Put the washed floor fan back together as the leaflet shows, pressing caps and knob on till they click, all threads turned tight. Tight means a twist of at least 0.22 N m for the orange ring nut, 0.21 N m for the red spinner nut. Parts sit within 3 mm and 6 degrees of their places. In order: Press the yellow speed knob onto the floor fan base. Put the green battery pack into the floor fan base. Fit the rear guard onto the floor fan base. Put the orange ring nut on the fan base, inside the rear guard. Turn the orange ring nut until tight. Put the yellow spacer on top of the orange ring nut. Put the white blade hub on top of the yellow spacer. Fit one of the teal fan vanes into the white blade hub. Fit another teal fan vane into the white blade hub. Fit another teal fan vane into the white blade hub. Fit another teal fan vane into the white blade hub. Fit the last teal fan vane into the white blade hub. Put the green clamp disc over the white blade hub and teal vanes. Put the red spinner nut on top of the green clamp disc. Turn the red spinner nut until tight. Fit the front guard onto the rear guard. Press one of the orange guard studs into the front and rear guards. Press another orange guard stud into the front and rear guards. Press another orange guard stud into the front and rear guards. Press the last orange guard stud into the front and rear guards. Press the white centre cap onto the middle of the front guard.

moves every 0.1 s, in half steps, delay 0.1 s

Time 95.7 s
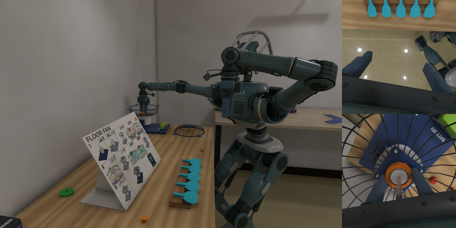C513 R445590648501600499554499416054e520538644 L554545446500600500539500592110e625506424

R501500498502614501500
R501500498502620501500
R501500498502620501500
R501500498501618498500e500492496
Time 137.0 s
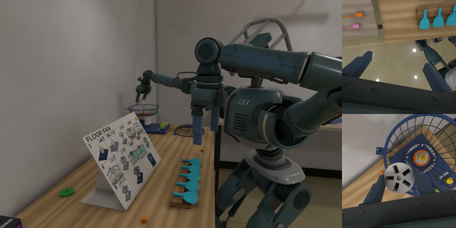C513 R441562627466591524559501580058e528532589 L523545381500600500551500586110e590506349

B497492500
B493484500
B490476500
B488471501
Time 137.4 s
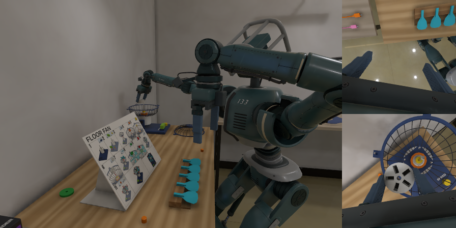C513 R441562632466591525560500580058e528532593 L524545385500600500551500586110e590507352

B487470501
B488472501
B490476500
B493482500
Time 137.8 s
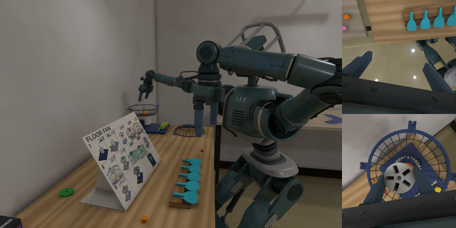C513 R443562646466591524559501581058e530532606 L526545399500600500551500586110e593506366

B496491500
R499498497
hold
hold
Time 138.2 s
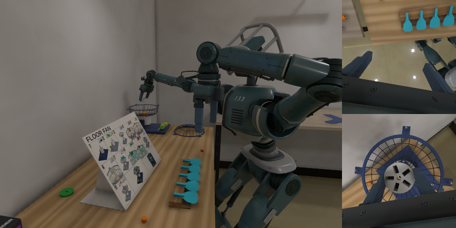C513 R444562649466591524559501581058e531532611 L527545403500600500551500586110e594506371

hold
hold
hold
hold
R500506500
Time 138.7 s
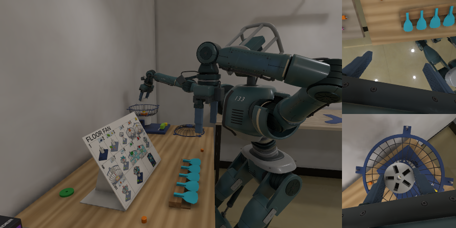C513 R444562649466591524559501581058e531532611 L527545402500600500551500586110e593506371

R500510500
R501512498
R503510499
R502510501
